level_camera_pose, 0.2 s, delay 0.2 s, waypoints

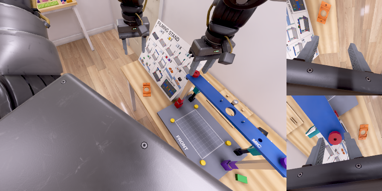R 206 335 308, 0 100 0, -98 0 -19, 42. L -37 342 432, -1 100 0, -98 -1 -18, 64. Base. Camera 635, 0 86 51, 100 0 0
R551584327500600500402500481042 L491586358499600500402499482064 B500500500

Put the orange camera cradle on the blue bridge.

R564581312500600500400500494042 L501608355500600500401500488064
